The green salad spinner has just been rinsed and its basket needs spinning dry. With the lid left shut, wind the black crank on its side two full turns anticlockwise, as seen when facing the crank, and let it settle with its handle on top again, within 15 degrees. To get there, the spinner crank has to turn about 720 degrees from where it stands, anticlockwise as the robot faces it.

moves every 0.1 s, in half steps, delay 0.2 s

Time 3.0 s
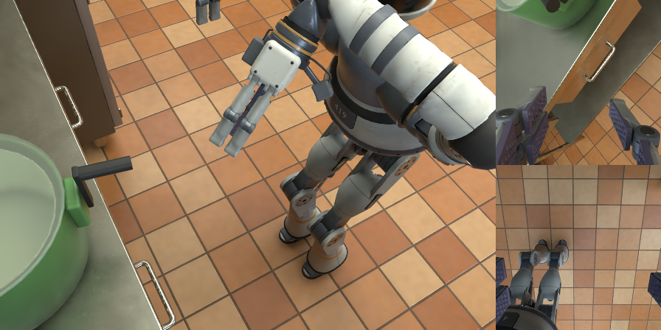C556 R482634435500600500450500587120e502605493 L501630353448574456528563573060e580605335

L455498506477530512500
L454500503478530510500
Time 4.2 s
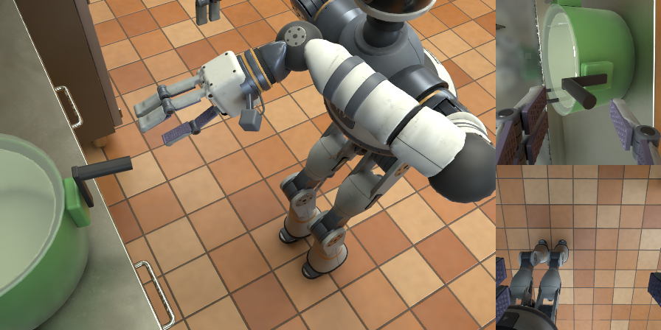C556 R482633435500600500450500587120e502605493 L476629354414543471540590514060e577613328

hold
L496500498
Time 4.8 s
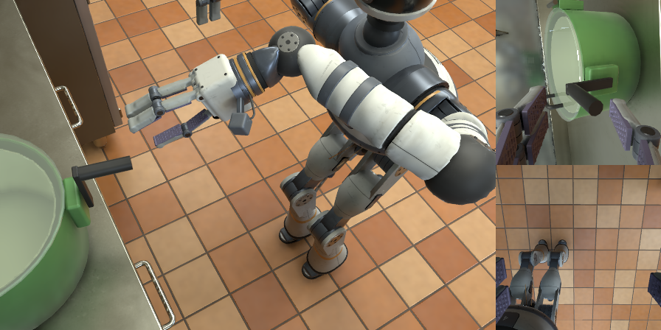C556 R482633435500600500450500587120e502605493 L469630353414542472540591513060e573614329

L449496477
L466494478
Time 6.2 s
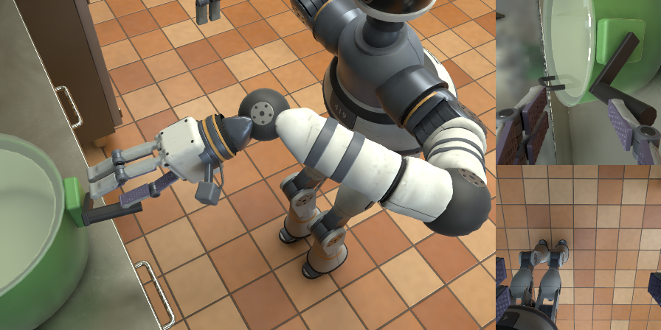C556 R482633435500600500450500587120e502605493 L465638327413541472539591513059e577624320

L500590496
L493590521
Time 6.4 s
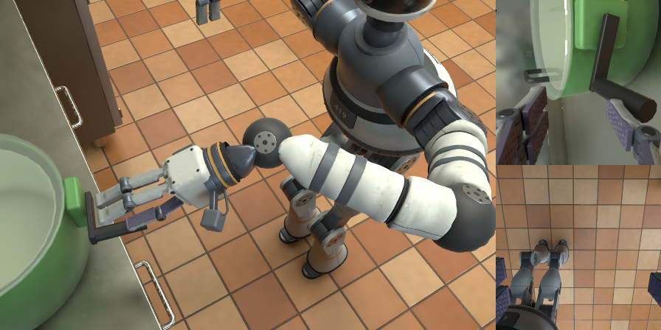C556 R482633435500600500450500587120e502605493 L466647323413541472539591513059e579629317

L485588548
L478584567501500498500
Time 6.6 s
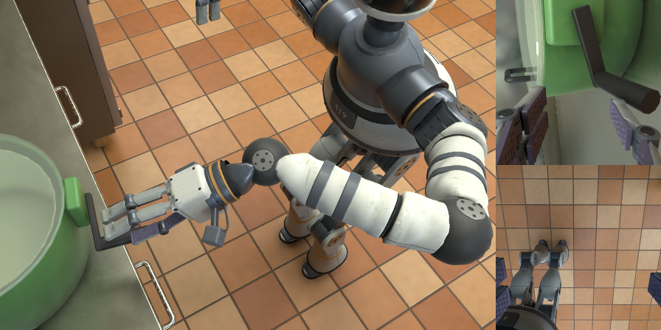C556 R482633435500600500450500587120e502605493 L465654323413541472539591513060e579631316

L475570579
L473550582e438522529
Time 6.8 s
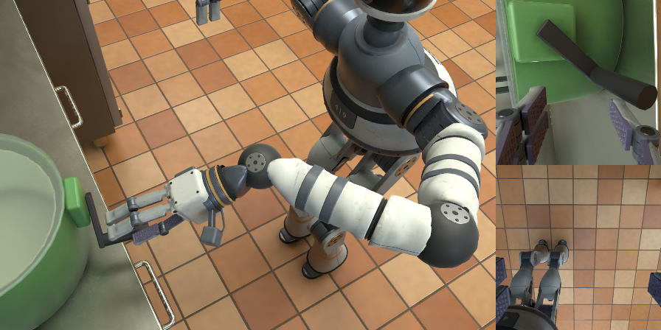C556 R482633435500600500450500587120e502605493 L464663329413541472539591513060e576635316

L474518585e442508535
L472492586e445492543
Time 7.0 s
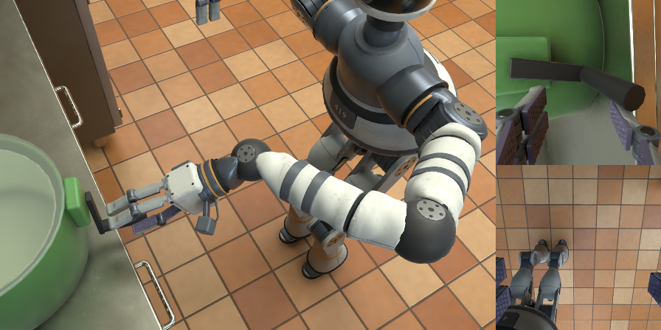C556 R482633435500600500450500587120e502605493 L461670337414542472540591513060e570637318

L472464586e452476548
L472442580e455466554
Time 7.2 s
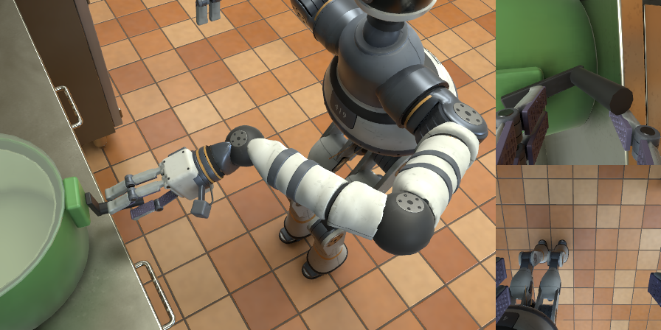C556 R482633435500600500450500587120e502605493 L458671345414542472540591513060e564638322

L478424567e471458548
L485414548e484456541
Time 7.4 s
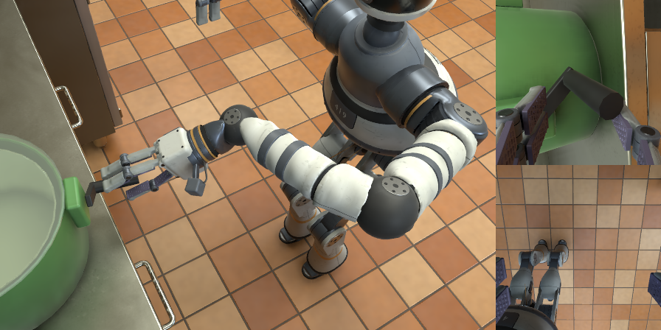C556 R482633435500600500450500587120e502605493 L455665356414542472540591513060e556634329

L495408522e499458526
L502408496
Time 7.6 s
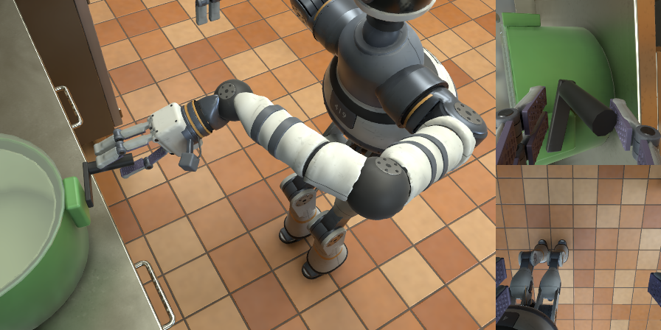C556 R482633435500600500450500587120e502605493 L453659360414542472540591513060e555632332

L510406469
L516408450
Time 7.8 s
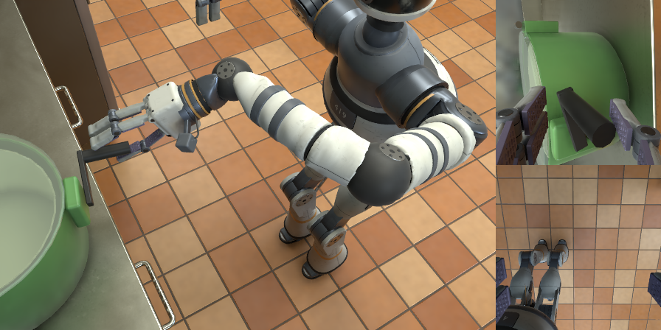C556 R482633435500600500450500587120e502605493 L453647361414542472540591514060e556625335

L521418435e539480476
L525434421e543490469
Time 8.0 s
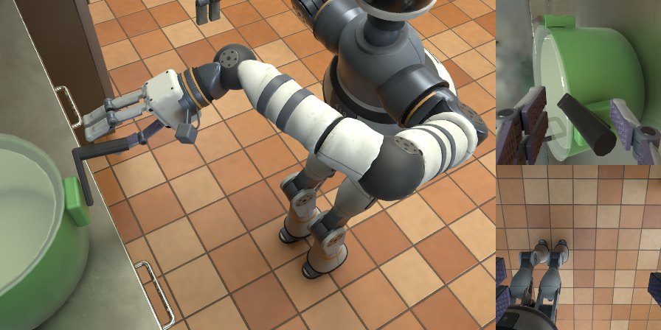C556 R482633435500600500450500587120e502605493 L455638357414542472540591513060e559622334

L526462413e544504461
L527486411e544514456
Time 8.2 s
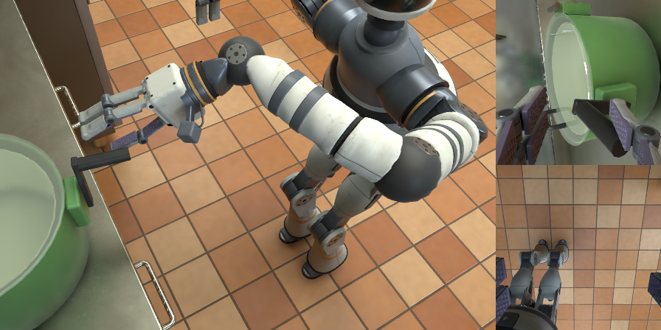C556 R482634435500600500450500587120e502605493 L457631349414542472540591514060e564621331

L529520412e546524453
L526544419e541536453
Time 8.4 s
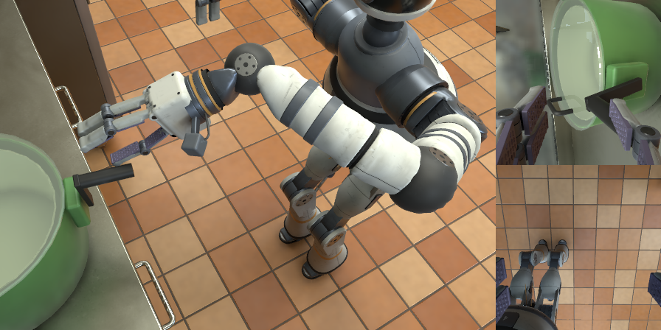C556 R482633435500600500450500587120e502605493 L460629340414542472540591514060e568622326

L522566429
L518580440
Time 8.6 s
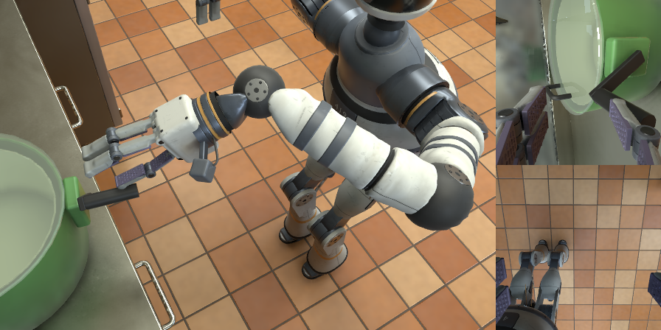C556 R482633435500600500450500587120e502605493 L463633332413542472540591513059e573625321

L512590464
L505592485
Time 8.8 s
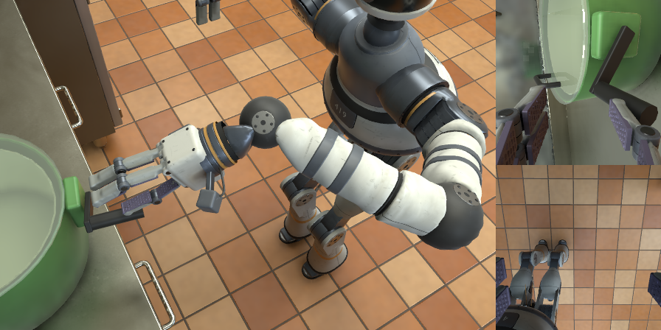C556 R482633435500600500450500587120e502605493 L465641325413542472539591513060e577630317

L494590513e490544489
L488588536
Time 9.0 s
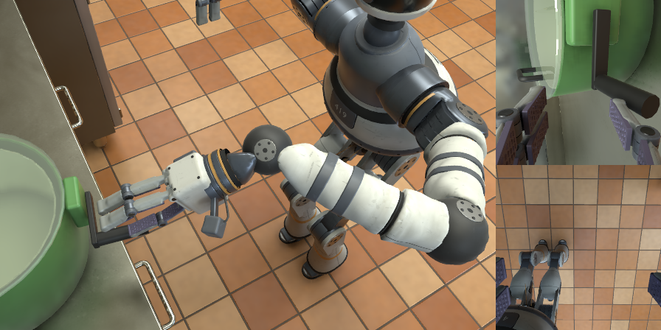C556 R482633435500600500450500587120e502605493 L466650323414542472539591513060e578634315

L482586558
L475576574
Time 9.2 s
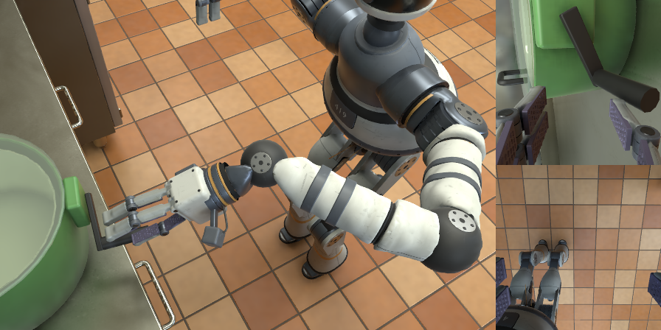C556 R482633435500600500450500587120e502605493 L465657325414542472539591513059e577636315

L473556582
L472532586
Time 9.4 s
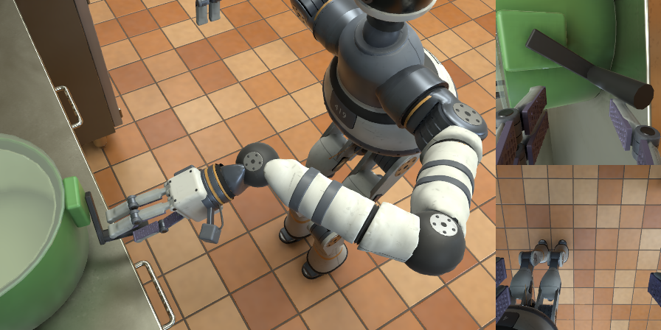C556 R482633435500600500450500587120e502605493 L462668333414542472540591513060e571641316

L472502586e442498541
L473476584e446488546
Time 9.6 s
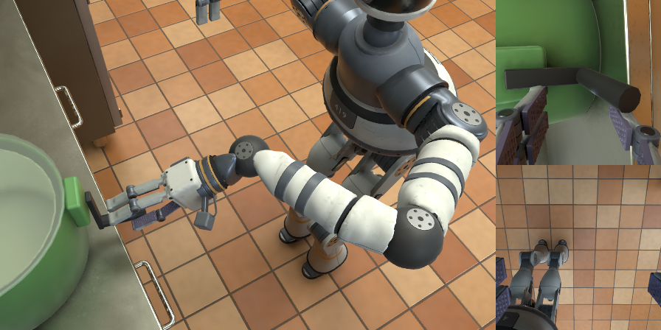C556 R482633435500600500450500587120e502605493 L460671340414542472539591513060e568642318

L473448578e453472549
L477430571e462460551
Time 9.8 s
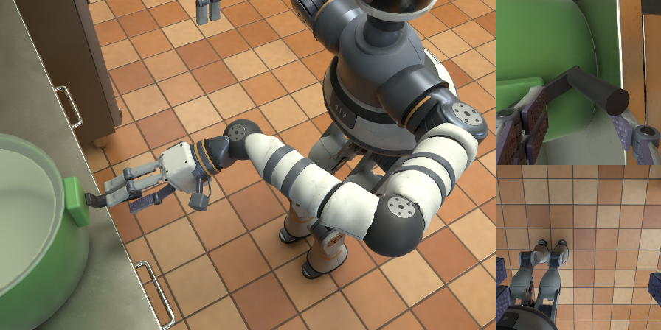C556 R482633435500600500450500587120e502605493 L457669351414542472540591513060e559641325

L481418555e476458542
L489414534
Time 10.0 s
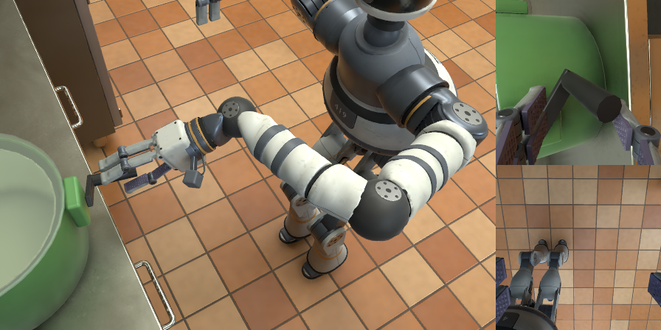C556 R482634435500600500450500587120e502605493 L454663358414542472540591514060e555637330

L498416510
L504424491
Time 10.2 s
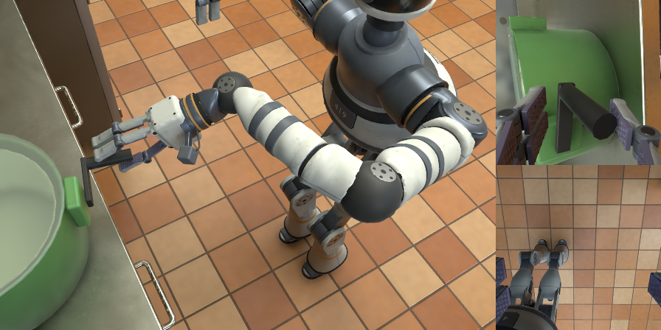C556 R482633435500600500450500587120e502605493 L453654362414542472540591513060e553632334

L508432473
L510436467e523482488
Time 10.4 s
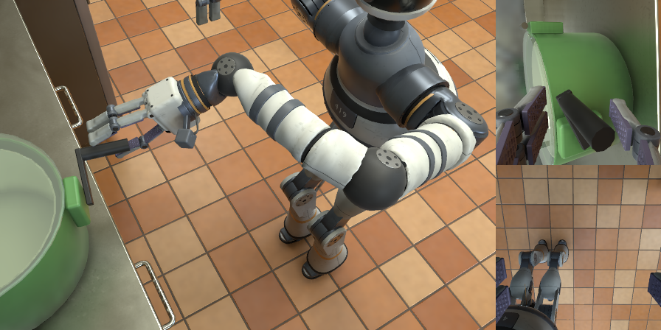C556 R482633435500600500450500587120e502605493 L453648362414542472540591513060e554630335

L512444464e522488486
L511456461e523492484
